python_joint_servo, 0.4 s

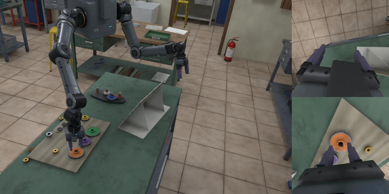R joints 71 49 -117 39 -52 21 -62, 490 -602 68, 0 0 -100, -46 -89 0, 43. L joints 24 0 11 92 -7 -96 -3, 609 310 226, 34 0 -94, 0 -100 0, 94. Torso joints 611. Base. Camera 1317 -1177 1031, -48 69 -54, 79 61 8
right.servo_j([1.236, 0.853, -2.039, 0.680, -0.905, 0.375, -1.077])
right.gripper.move(0.043)
left.servo_j([0.411, 0.001, 0.186, 1.609, -0.123, -1.672, -0.061])
left.gripper.move(0.094)
torso.move(0.611)
base.move(0.000, 0.000, 0.000)

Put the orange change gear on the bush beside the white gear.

right.servo_j([1.176, 0.791, -2.052, 0.574, -0.865, 0.427, -1.077])
